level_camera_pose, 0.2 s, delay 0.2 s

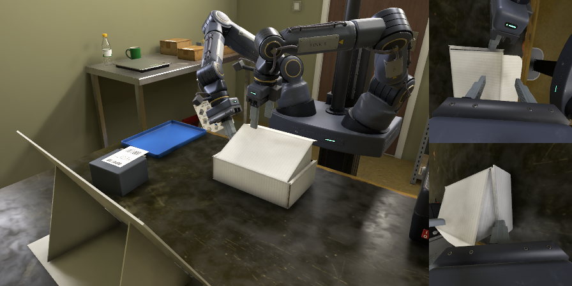R 58 432 959, 33 82 -47, -66 55 50, 0. L 135 346 917, -2 98 20, 63 -15 76, 65. Base. Camera 515, 0 42 91, 100 1 0
R514608490533582453434555550000 L534587479498598520563485576065 B500500500

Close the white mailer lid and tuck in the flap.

R514610490532583454433554551000 L537590484487599506562503579108
